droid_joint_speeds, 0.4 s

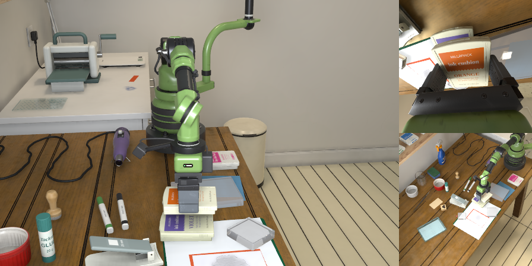R joints 45 74 45 -18 67 -102, 319 -322 68, 4 -5 -100, -62 78 -6, 86. Camera 856 -963 535, -58 73 -36, 78 62 0

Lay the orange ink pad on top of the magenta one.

[0.00, -0.01, 0.02, 0.00, -0.01, 0.01, 0.30]
